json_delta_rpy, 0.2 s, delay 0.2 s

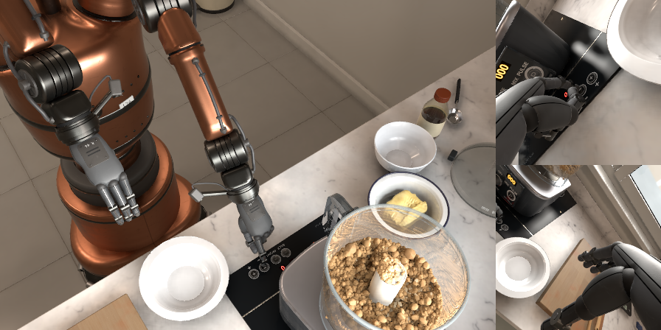R 585 -106 265, 0 0 -100, 100 0 0, 81, tips 13 -10 103, 18 89 104, 3 90 105, -11 90 102. L 684 95 21, 0 0 -100, -100 0 0, 0, tips 28 -66 80, 24 -92 101, 4 -34 54, -8 -31 49. Camera 1076 -184 939, -49 34 -80, 58 82 -1

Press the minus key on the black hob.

{"left": {"position": {"x": 0.2, "y": -0.1, "z": 1.6}, "index": {"index_x": 0.0, "index_y": 0.9, "index_z": 1.0}}}
